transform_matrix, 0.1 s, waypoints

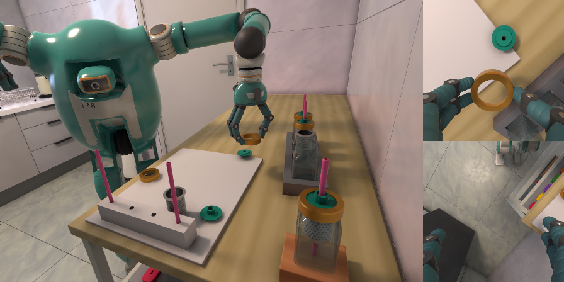R 395 -193 302, 0 0 -100, 0 100 0, 126, tips 0 -75 146, 12 74 147, -12 74 147. L 440 412 106, 0 0 -100, -9 100 0, 48, tips 0 33 145, 12 -33 146, -12 -33 146. Base. Camera 981 178 337, -90 20 -38, 25 96 -8
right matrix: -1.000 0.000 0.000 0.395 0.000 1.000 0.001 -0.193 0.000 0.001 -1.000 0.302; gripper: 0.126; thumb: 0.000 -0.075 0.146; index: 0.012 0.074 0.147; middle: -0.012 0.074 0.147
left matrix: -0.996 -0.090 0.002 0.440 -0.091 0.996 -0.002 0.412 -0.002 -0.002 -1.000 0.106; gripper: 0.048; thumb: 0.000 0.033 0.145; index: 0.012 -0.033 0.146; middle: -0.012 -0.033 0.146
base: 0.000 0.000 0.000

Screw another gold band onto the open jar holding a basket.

right matrix: -1.000 0.000 0.000 0.395 0.000 1.000 0.001 -0.193 0.000 0.001 -1.000 0.303
left matrix: -0.749 -0.663 0.005 0.469 -0.663 0.749 0.004 0.482 -0.007 0.000 -1.000 0.147; gripper: 0.034; thumb: 0.000 0.006 0.136; index: 0.012 -0.011 0.140; middle: -0.012 -0.011 0.140
